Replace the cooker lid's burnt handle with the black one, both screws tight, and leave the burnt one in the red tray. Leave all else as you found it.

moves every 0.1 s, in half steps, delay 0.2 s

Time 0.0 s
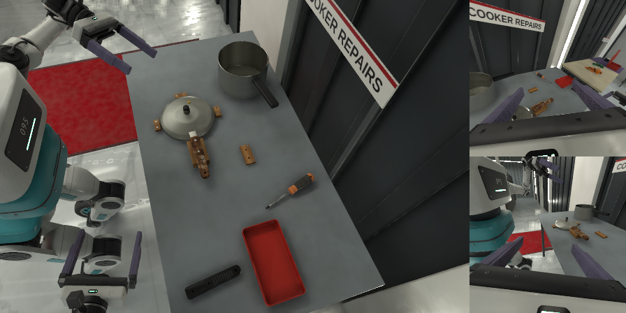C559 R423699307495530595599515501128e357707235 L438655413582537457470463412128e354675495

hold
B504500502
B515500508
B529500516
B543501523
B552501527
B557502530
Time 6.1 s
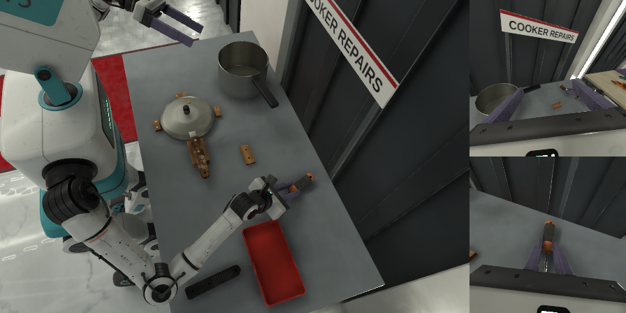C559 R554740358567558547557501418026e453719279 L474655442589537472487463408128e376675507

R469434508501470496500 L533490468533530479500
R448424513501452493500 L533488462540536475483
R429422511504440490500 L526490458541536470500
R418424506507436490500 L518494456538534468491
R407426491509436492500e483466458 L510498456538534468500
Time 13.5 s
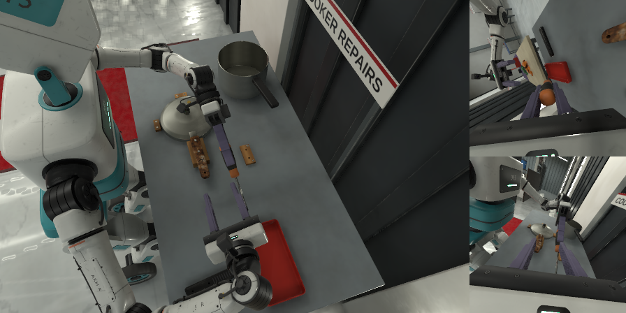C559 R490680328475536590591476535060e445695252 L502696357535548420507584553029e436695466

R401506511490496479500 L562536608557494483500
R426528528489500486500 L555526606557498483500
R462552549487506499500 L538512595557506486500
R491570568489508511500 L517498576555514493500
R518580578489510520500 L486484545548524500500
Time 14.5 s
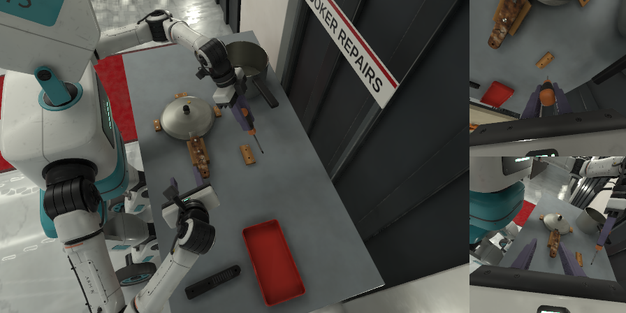C559 R469698349478556580590481539057e438702252 L512702395538590478539506592029e442664467

R532546547494510514500 L418462469523542528500e514440443
R523530531496508510500 L439470479524538524500e509430441
R514516517 L463480489523530520500e503440446
L482490496518520513500e503462455
L493496499511510506500
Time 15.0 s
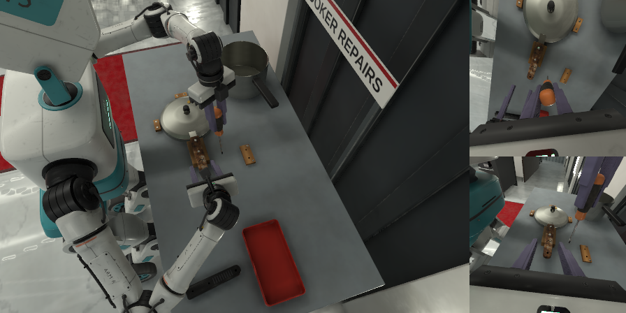C559 R478713364475557578595500531054e449706261 L488691386506599491572502569029e446649452

hold
hold
hold
hold
hold
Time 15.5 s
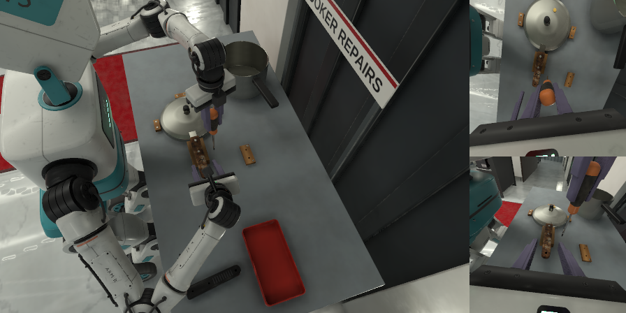C559 R479713365475557578595500530054e449706261 L486690386499600500578500562029e447644446

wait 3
L476504504e490486521
L449508508500498500500e483482540
L439508510499496499500e486492540
L446512508500496500500e490502533
R500500500 L465516504
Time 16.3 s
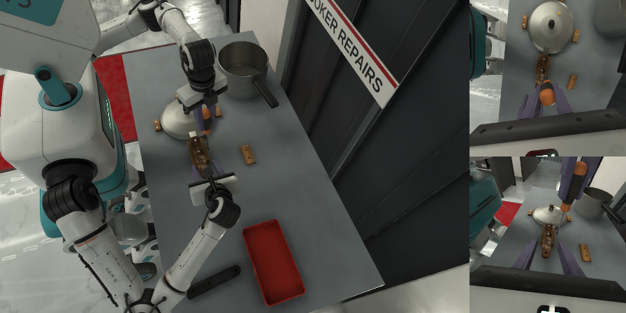C559 R479713365475557578595500530054e449706261 L479691387500600500578500563029e445642450

L482520501
L494518500
L500512500
L500512500
L500514500
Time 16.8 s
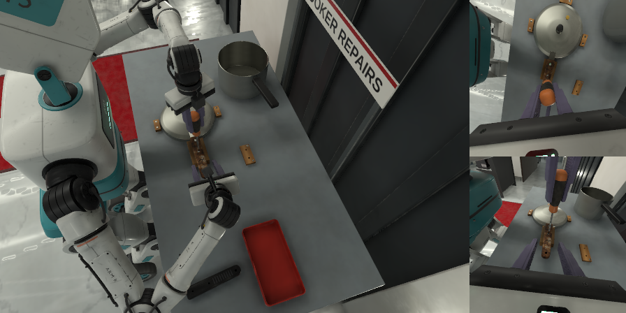C559 R479713365475557578595500530054e449706261 L472695388500600500577500564029e444643456

hold
hold
hold
L500510500499460499500
L500510500499420499500
L503510500499408501500
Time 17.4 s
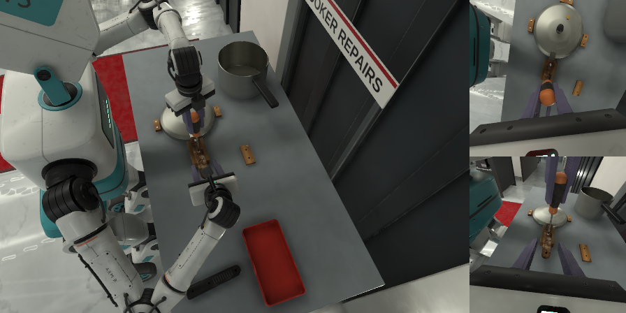C559 R479713365475557578595500530054e449706261 L472696388500600500577500564029e444644456

L503510500499406501500e493484504
L501510499500406500500
L501510499500406500500
L501510499500406500500
L501508499499404499500
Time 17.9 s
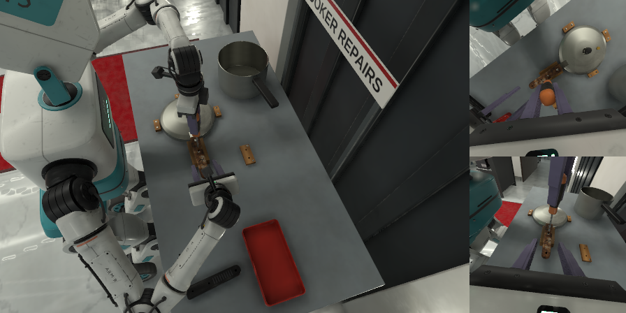C559 R479713365475557578595500530054e449706261 L472696388500600500505500600029e442640456

L501508499499404499500
L501508499499412499500e492480500
L501508499500446500500
L501508499499480499500
hold
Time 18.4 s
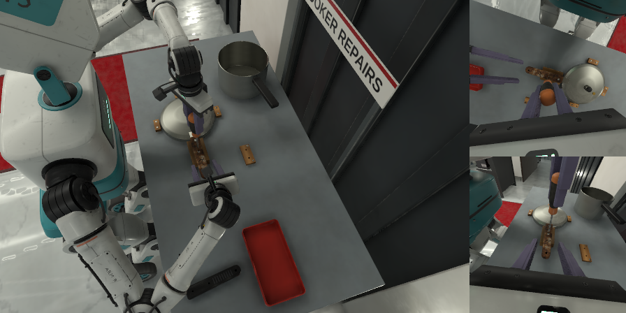C559 R479713365475557578595500530054e449706261 L472697388499600500427500568029e441635456

hold
L501506499500454500500
L501506499500406500500
L500506500500390500500
L500506500499388499500e484470496
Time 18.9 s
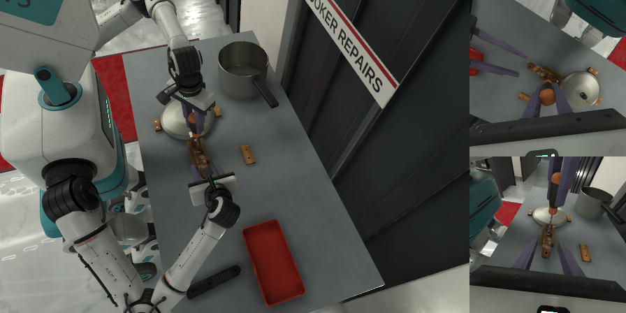C559 R479713365475557578595500530054e449706261 L472697388499600500413499550029e440633456

L500506500500388500500
L501506499500388500500
L501506499501388499500
L500506500501388499500e482466487
L500506500500388500500
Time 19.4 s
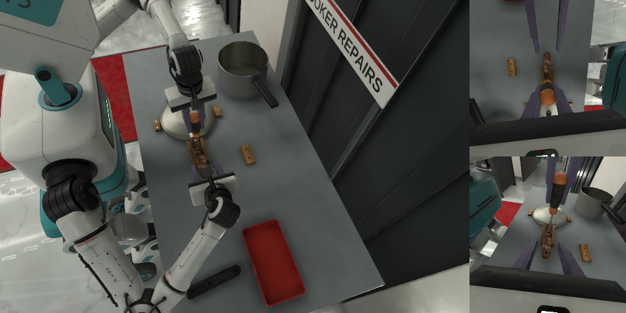C559 R479713365475557578595500530054e449706261 L472696388499600500414499450029e436626454

L501506501500388500500
L500506500501388499500
L500506500501386499500e479464476
L500504500501386499500
L501502499500396500500
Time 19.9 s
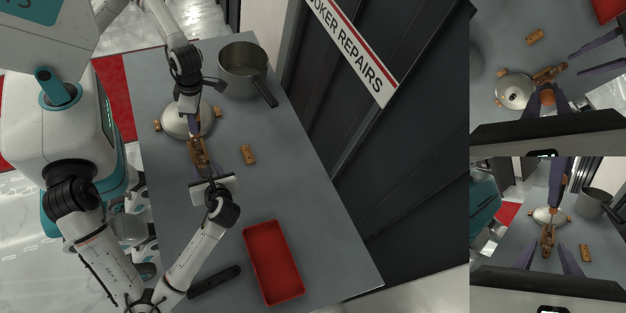C559 R479713365475557578595500530054e449706261 L472696388499600499491499400029e431618451

L501492499500436500500
L501482499500484500500
L500484500500546500500
L501494501500594500500
L501500501500614500500e520528520
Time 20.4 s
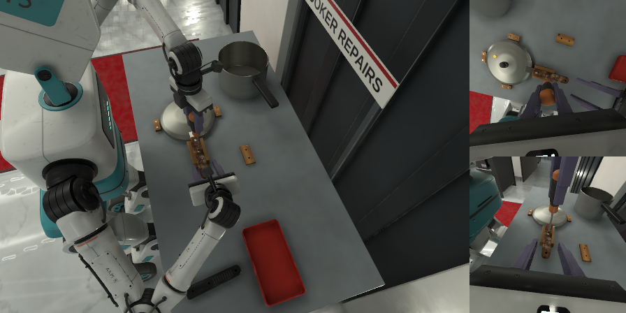C559 R479713365475557578595500530054e449706261 L472695388500600499566500425029e427611446

L500500500500616500500
L500500500500616500500
L500500500499618499500
L500500500499618499500
L500500500500618500500e517528509
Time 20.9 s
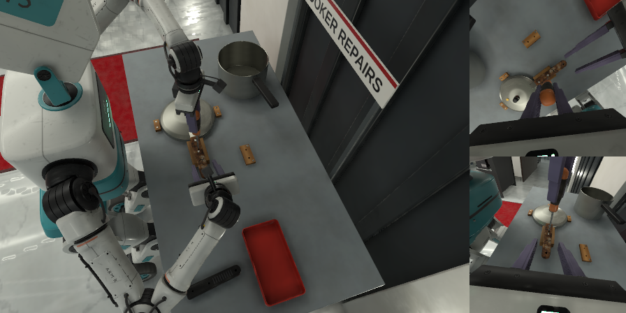C559 R479713365475557578595500530054e449706261 L472694388500600500470500405029e433619451

L501500499500618500500
L500500497500618500500
L500500500500616500500
L500500500500616500500
L500500500500618500500e511524503
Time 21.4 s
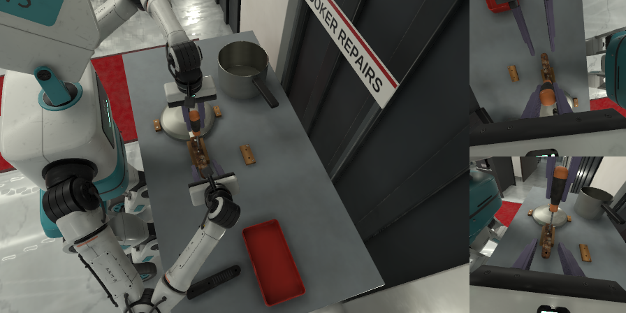C559 R479713365475557578595500530054e449706261 L472694388500600500401500486029e437628455

L499500499500618500500
L499500499500618500500
L500500500500618500500
L499500501501618499500
L499500501501618499500e507518499
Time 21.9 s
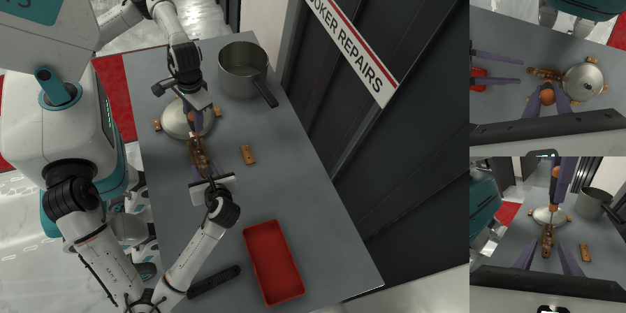C559 R479713365475557578595500530054e449706261 L472694388500600499444500583029e441636456

L500502500500618500500
L500504500500614500500
L500504500500598500500
L500502500500574500500
L500500500500540500500
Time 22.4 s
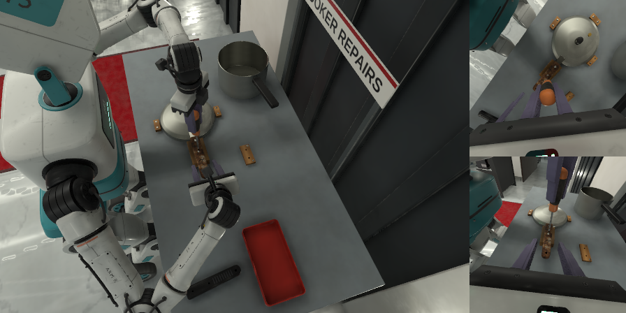C559 R479713365475557578595500530054e449706261 L472694388500600500549500587029e444643456

L500500500500514500500
hold
hold
L500508500
L500516500501492499500
